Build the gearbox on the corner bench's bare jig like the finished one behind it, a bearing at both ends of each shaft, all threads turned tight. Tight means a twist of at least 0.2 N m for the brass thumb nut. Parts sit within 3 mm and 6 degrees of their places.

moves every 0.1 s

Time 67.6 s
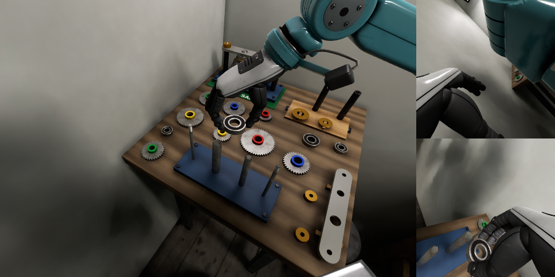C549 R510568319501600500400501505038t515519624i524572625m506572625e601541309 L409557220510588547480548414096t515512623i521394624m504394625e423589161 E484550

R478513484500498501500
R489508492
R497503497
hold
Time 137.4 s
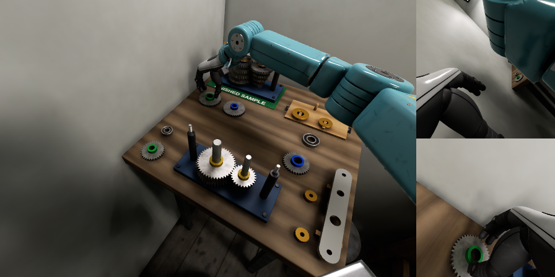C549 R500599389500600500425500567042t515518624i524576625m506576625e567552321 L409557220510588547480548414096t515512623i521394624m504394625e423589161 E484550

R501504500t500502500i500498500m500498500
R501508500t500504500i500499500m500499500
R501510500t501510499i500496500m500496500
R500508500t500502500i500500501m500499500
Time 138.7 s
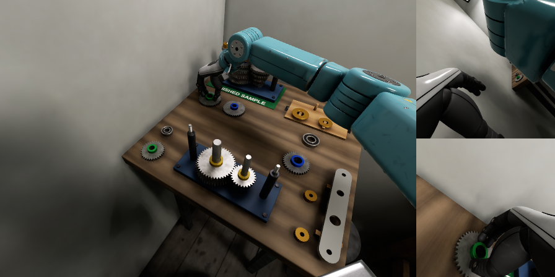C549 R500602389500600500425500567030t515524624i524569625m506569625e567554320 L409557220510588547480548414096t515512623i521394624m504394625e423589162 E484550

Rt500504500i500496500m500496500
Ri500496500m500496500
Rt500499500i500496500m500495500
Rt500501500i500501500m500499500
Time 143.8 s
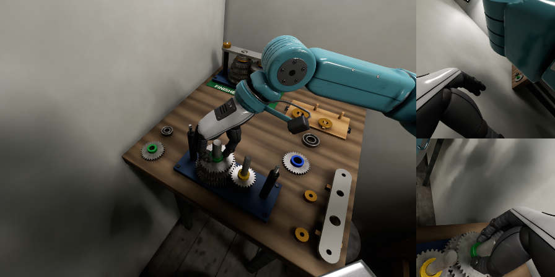C549 R504587315500600500401500486022t515527624i524564625m506565625e596553310 L409557220510588547480548414096t515512623i521394624m504394625e423589162 E484550

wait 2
Rt500510497i499495498m500494498
Rt499500500i500499500m500499500
Rt500499500i500501500m500501500
R500496500t500499500i500502500m500502500
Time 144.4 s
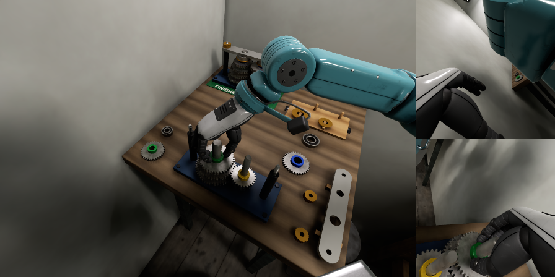C549 R504587315500600500401500486026t515525624i524565625m506567626e596553310 L409557220510588547480548414096t515512623i521394624m504394625e423589162 E484550

R500485500t500499500i500502500m500502500
R499473500500501500500t500498500i500503500m500503500
R497461501500502500500t500495500i500507500m500506500
R491454504500503500500e486476511
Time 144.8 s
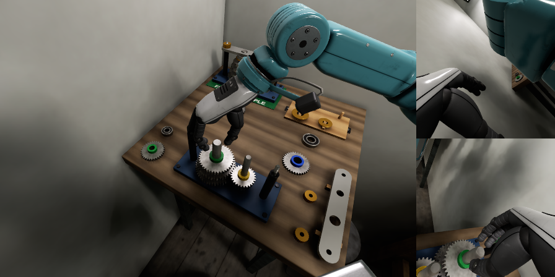C549 R503573315500600500401500488033t515522624i524570625m506571625e595548312 L409557220510588547480548414096t515512623i521394624m504394625e423589162 E484550

R476462510500504500500
R460476516500504500500t500499500
R451491519500503500500
R449502520500503500500m501500500
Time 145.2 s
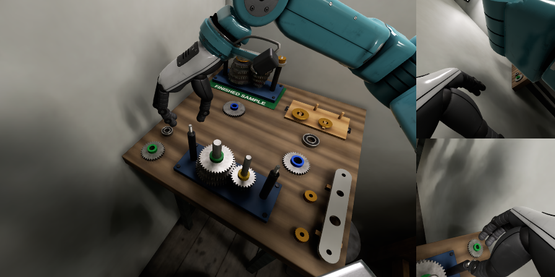C549 R486565322500600500400500493038t515520624i524573625m506573625e579542320 L409557220510588547480548414096t515512623i521394624m504394625e423589162 E484550

R452515519500504500500
R457526518500504500500
R465539515501504501500e473515502
R472547512501504501500e480519500
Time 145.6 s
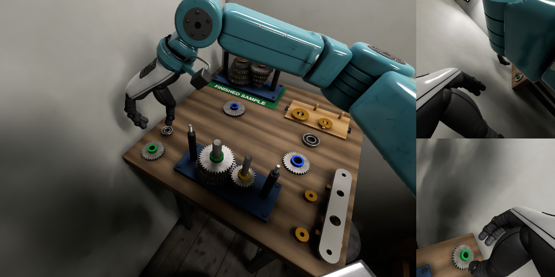C549 R470574328501600499400501498038t515520624i524573625m507573625e562545322 L409557220510588547480548414096t515512623i521394624m504394625e423589162 E484550

R478551509501503501500
R481551507501503500500
R486544506501503500500
R491532504
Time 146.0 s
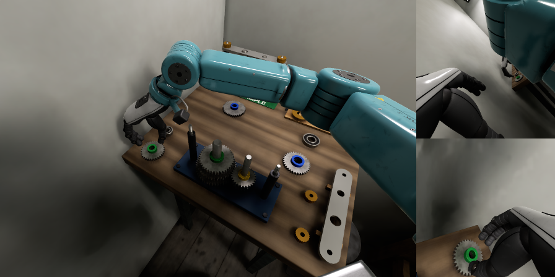C549 R462594332501600500400501503038t515520624i524573625m507573625e556554321 L409556220510588547480548414096t515512623i521394624m504394625e423589161 E484550

R496518502500501501500
hold
R500500500
hold
hold
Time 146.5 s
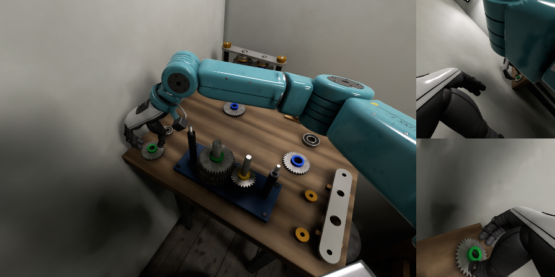C549 R461599332500600500400500504038t515520624i524573625m507573625e555557320 L409556220510588547480548414096t515512623i521394624m504394625e423589161 E484550

hold
R500506500t500505500i500495500m500495500
R500512500
R500510500t500505500i500495500m500495500
Rt500504500i500495500m500494500
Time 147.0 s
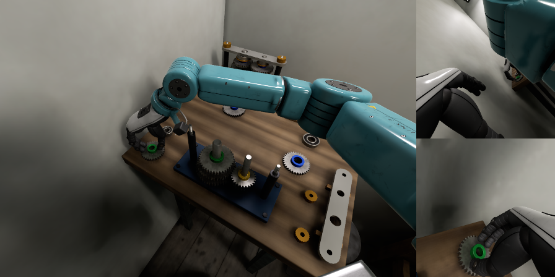C549 R461602332500600500400500504028t515525624i524568625m507568625e555559320 L409556220510588547480548414096t515512623i521394624m504394625e423589161 E484550

Rt500504500i500495500m500495500
Rt500504500i500495500m500494500
Rt500499500i500495500m500494500
Rt500499500i500497500m500497500
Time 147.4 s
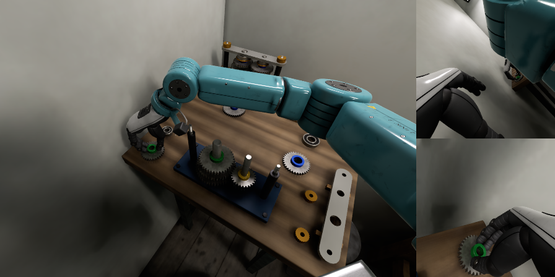C549 R461602332500600500400500504020t515527625i524563626m507562626e555559320 L409556220510588547480548414096t515512623i521394624m504394625e423589161 E484550

Rt500505499i500499500m500499499
Rt501508498i499500499
Rt501510498i499499499m499499499
R500501500t501514496i499495498m499494497
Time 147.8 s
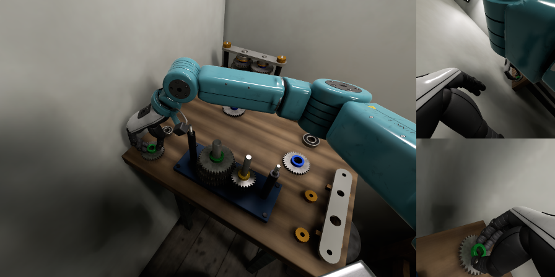C549 R461602332500600500400500504019t515529624i524563625m506563625e555559320 L409556220510588547480548414096t515512623i521394624m504394625e423589161 E484550

R500502500t502519494i499491497m499491496
R500502500i499490497
Rm500491496
Rt501517495
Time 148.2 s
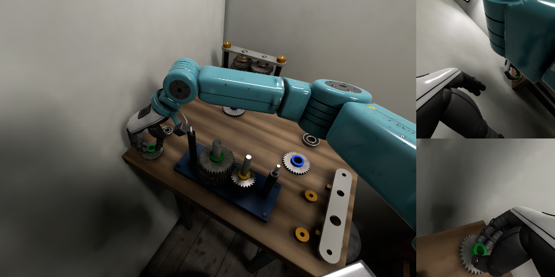C549 R461602332500600500400500504016t515530624i524562625m506561625e555559320 L409556220510588547480548414096t515512623i521394624m504394625e423589161 E484550

hold
hold
R500501500
R500500500
R500498500
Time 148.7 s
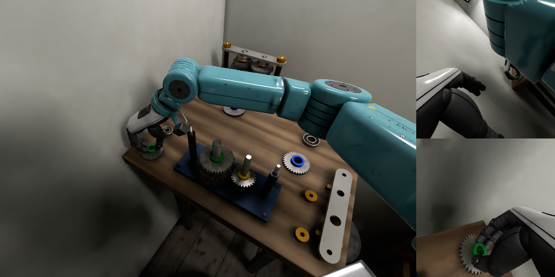C549 R461602332500600500400500504017t515530624i524562625m506562625e555559320 L409556220510588547480548414096t515512623i521394624m504394625e423589161 E484550

R500494500
R500483500500499500500
R500471500500498500500
R500457500500496500500e497475505
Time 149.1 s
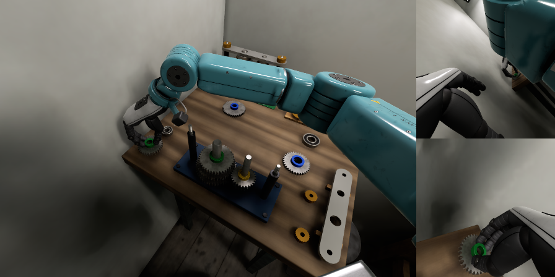C549 R461594332500600500400500502017t515530624i524562625m506562625e555556320 L409556220510588547480548414096t515512623i521394624m504394625e423589161 E484550

R500446500500495500500
R500441500500494500500
R503444498500494500500
R516453492500494500500
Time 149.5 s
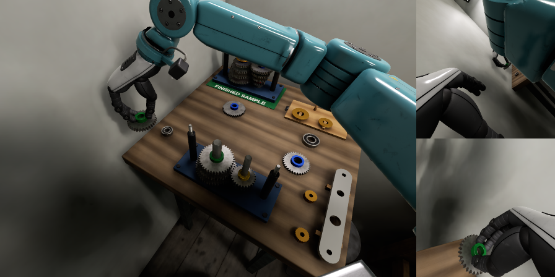C549 R462570332500600500400500493016t515530624i524562625m506562625e553544322 L409557220510588547480548414096t515512623i521394624m504394625e423589161 E484550

R532464485500494500500
R544479481500494500500e539493500
R550491478500494500500e546500497
R553499477499494500500e549505493
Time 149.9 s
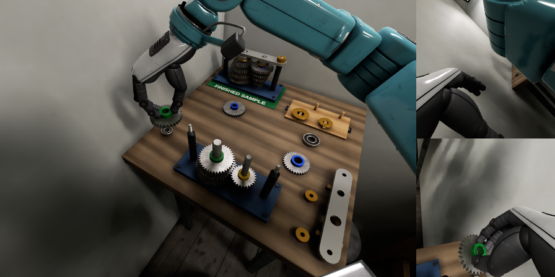C549 R478562324500600501401500485016t515530624i524562625m506562625e567540322 L409556220511588547480548414096t515512623i521394624m504394625e423589161 E484550

R553502477499494500500e549507489
R553505477499494499500e549507485
R552507476499494499500e549507481
R552509476499494500500
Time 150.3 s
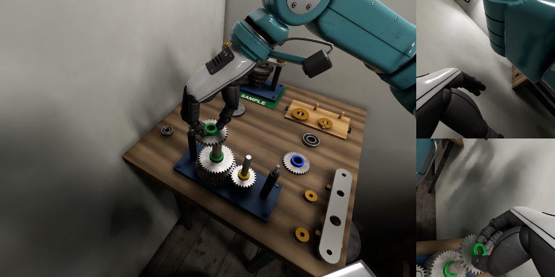C549 R500564315500600500403500476016t515530624i524562625m506562625e589543316 L409557220510588547480548415096t515512623i521394624m504394625e423589161 E484550

R550511477499494500500
R540512482499495499500
R528512488500496499500
R514508494
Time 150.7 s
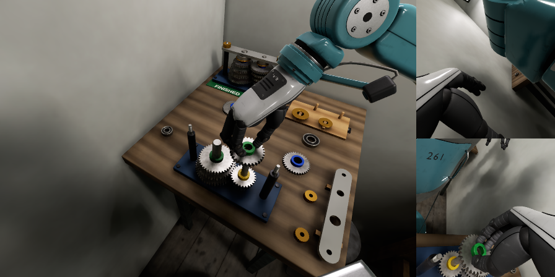C549 R518569307500600501405500469016t515530624i524562625m506562625e605545306 L409557220510588547480548415096t515512623i521394624m504394625e423589161 E484550

hold
R500500499
hold
R500501500
R500505500i498490497m500492497
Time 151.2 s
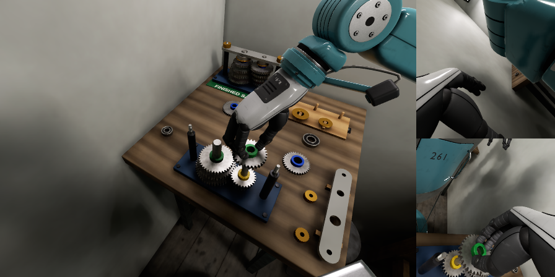C549 R519570306500600500405500469016t515530624i524562625m506562625e606546305 L409557220510588547480548414096t515512623i521394624m504394625e423589161 E484550

R500509499
R500513499
R500517500
R500524500
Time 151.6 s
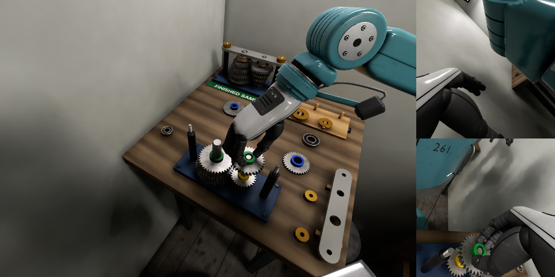C549 R519576306500600500405500469017t515530624i524562625m507562625e607548303 L409557220510588547480548414096t515512623i521394624m504394625e423589161 E484550

R500530500
R500527500
R500518500
R500509500
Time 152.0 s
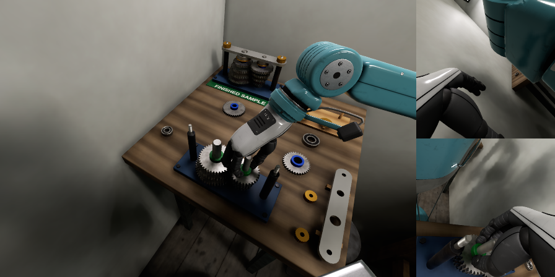C549 R518586306500600500405500469017t515530624i524562625m507562625e608552301 L409557220510588547480548414096t515512623i521394624m504394625e423589161 E484550

hold
hold
Rt502513496i498492497m500494497
R500499500t501505499i499497499m500498499
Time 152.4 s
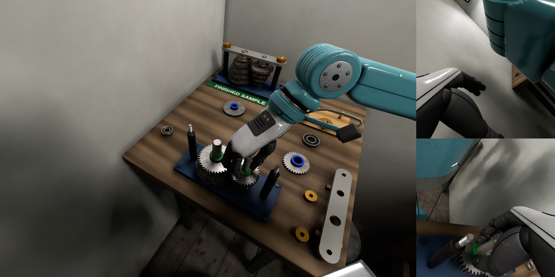C549 R519587306500600500405500469017t515530624i524562625m507562625e609552301 L409557220510588547480548414096t515512623i521394624m504394625e423589161 E484550

R500498500t500499500i500501500m500501500
R500496500t500499500i500501500m500501500
R500485500500501500500t500499500i500502500m500502500
R501472500500503500500t500498500i500502500m500502500e498486504
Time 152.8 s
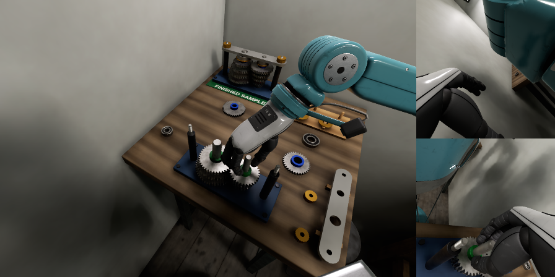C549 R519584306500600500405500470020t515528624i524564625m507563625e608551302 L409557220510588547480548414096t515512623i521394624m504394625e423589161 E484550

R503459501500505500500t500494500i500506500m500507500e500480504
R509453503499507500500t500489500i500511500m500512500e504479500
R524467510499508500500t500492500
R538489516500508500500i499506500
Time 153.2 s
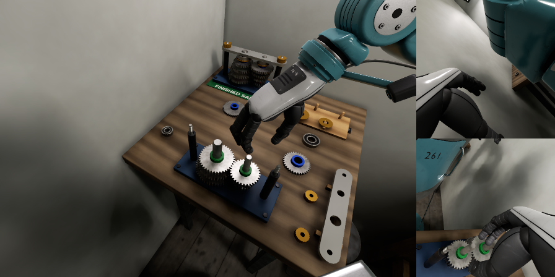C549 R526567309500600500402500480041t515519624i525575625m507575625e612543300 L409557220510588547480548414096t515512623i521394624m504394625e423589161 E484550

R543513518500508500500
R541530518500508500500
R538540516500508499500
R536542515500508499500
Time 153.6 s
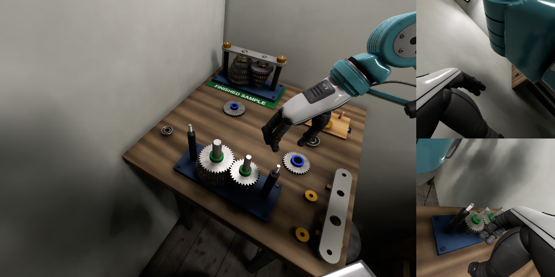C549 R543580316500600500400500492042t515518624i524575625m507576625e624542284 L409557220510588547480548415096t515512623i521394624m504394625e423589161 E484550

R535543515500508500500
R533542514500508500500
R526536511501507499500
R517527507501504499500
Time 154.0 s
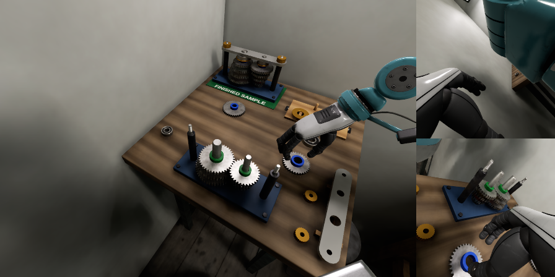C549 R554595321500600500400500502042t515518624i524575625m507576625e628539274 L409556220510588547480548414096t515512623i521394624m504394625e423589161 E484550

R508515503500502500500
hold
hold
hold
hold
